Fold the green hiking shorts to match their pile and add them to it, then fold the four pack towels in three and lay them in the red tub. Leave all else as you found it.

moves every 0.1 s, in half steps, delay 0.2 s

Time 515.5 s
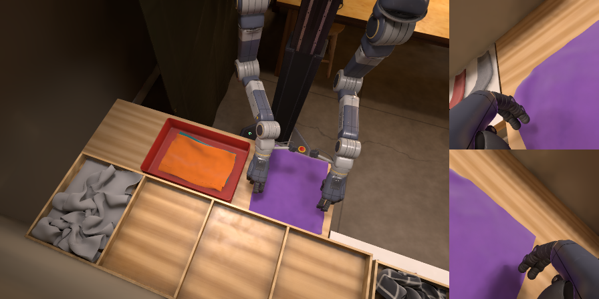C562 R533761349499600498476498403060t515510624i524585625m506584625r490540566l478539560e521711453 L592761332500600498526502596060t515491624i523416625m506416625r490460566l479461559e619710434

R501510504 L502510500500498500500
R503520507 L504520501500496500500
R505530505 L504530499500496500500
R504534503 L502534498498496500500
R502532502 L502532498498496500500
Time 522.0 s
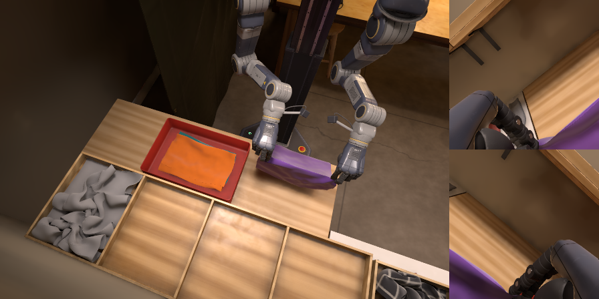C562 R534718357491596472472471408000t516537624i524547625m506546624r490543556l478542551e519711461 L593718337488596473538529588000t515461624i523457623m506451625r490457556l478459551e618708443

R493432503489500504500 L494430499491502505500
R492432501491500503500m498483488 L494432499491502505500
R492432501491500503500 L494432499491502505500
R492432501491500503500 L494432499491502505500
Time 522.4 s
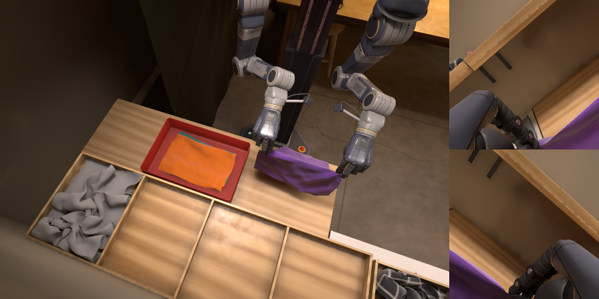C562 R532703356489593465472463411000t516537624i524547625m506546624r490543556l478542551e520711456 L591702336484593466539537584000t515461624i523457623m506451625r490457556l478459551e618710436

R492432501490500502500 L492432499491502503500
R492432501490500502500e518496464 L490432497491502505500
R490432498491500505500 L490432497491502505500
R490432498491500505500 L492432497491502505500
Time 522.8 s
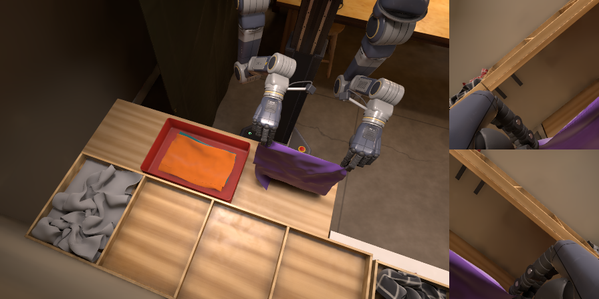C562 R530687356487590458473456414000t516537624i524547625m506546624r490543556l478542551e522710448 L589687335481590461539544581000t515461624i523457623m506451625r490457556l478459551e619711425

R488434498490500502500 L492434497491502505500
R490440500491500503500 L490440497491502503500
R492448501493500503500 L490448497491502503500
R494460501494500501500 L494460499493502503500
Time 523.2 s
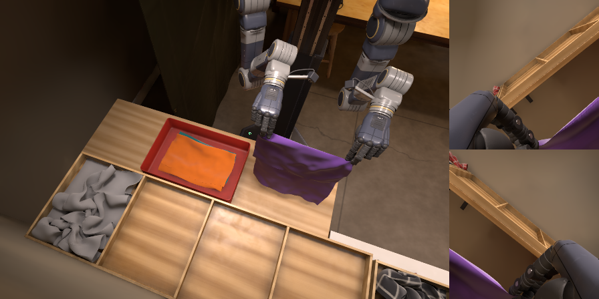C562 R528673355485587452474450417000t516537624i524547625m506546624r490543556l478542551e526708438 L587673334478586455539550577000t515461624i523457623m506451625r490457556l478459551e620710409

R496474501 L498474502
R497488504498500502500 L498488502
L500496502
hold
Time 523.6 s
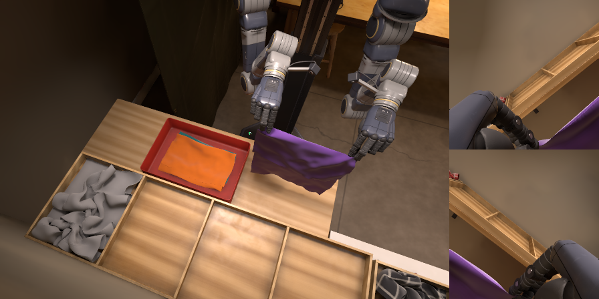C562 R527667354484585450475447419000t516537624i524547625m506546624r490543556l478542551e527706433 L586667333476585453538553576000t515461624i523457623m506451625r490457556l478459551e620708402

hold
hold
hold
hold
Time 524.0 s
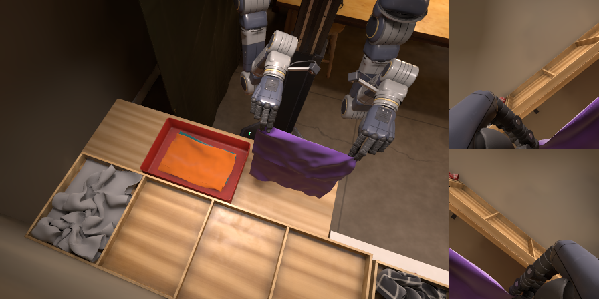C562 R527667354484585450475447419000t516537624i524547625m506546624r490543556l478542551e527706433 L586667333476585453538553576000t515461624i523457623m506451625r490457556l478459551e620708402

hold
hold
hold
hold
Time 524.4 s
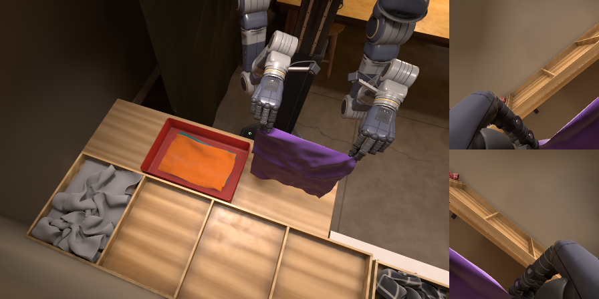C562 R527667354484585450475447419000t516537624i524547625m506546624r490543556l478542551e527706433 L586667333476585453538553576000t515461624i523457623m506451625r490457556l478459551e620708402

hold
hold
hold
hold
